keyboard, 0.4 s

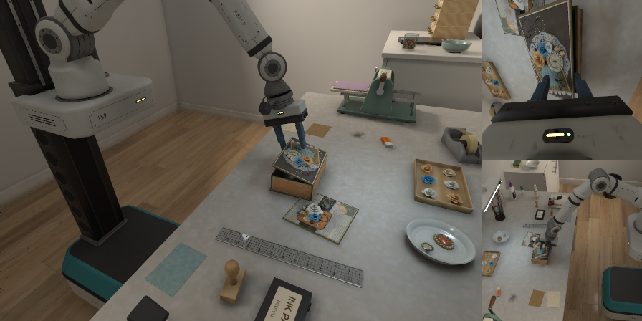R 136 380 687, 28 95 -14, -85 32 43, 48. Camera 1221, -2 53 85, 100 4 0

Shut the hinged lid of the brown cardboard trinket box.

> a14 f13 w7
